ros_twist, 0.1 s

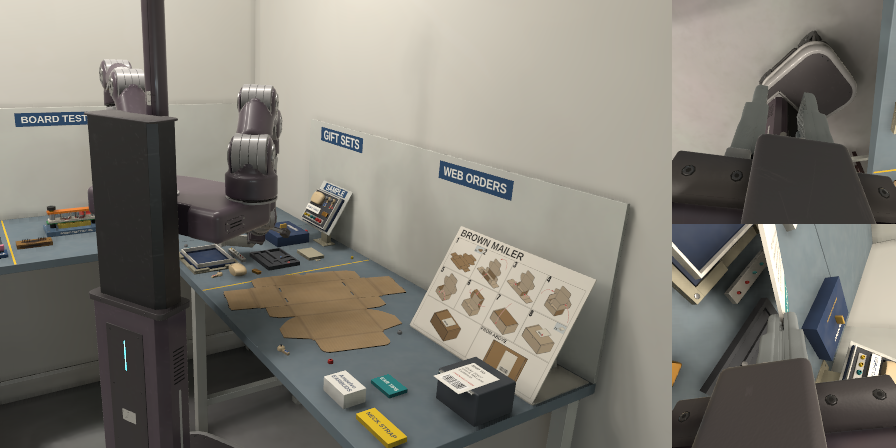R 399 59 102, 57 62 -53, 47 28 84, 2. L 172 373 107, 0 0 -100, 60 -80 0, 30. Base. Camera -1155 -1071 742, 85 45 -29, 48 -88 4

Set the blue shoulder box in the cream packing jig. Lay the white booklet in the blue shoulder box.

right_twist: {linear: {x: -0.100, y: 0.129, z: 0.138}, angular: {x: -0.31, y: -0.05, z: 0.61}}
right_gripper: {position: 0.000}
left_twist: {linear: {x: 0.000, y: 0.000, z: 0.000}, angular: {x: 0.00, y: 0.00, z: 0.00}}
left_gripper: {position: 0.030}
cmd_vel: {linear: {x: 0.000, y: 0.000}, angular: {z: 0.00}}
